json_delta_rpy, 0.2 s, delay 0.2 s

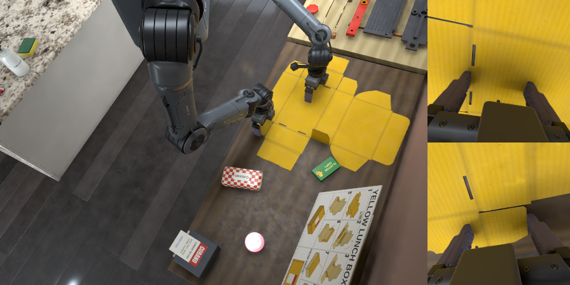R 210 -44 814, 2 3 -100, -50 -87 -4, 94. L 421 100 815, 0 0 -100, -49 -87 0, 94. Base. Camera 230 -734 2015, -17 45 -88, 98 3 -17

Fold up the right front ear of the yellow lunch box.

{"right": {"position": {"x": 1.2, "y": 3.0, "z": 10.9}}}
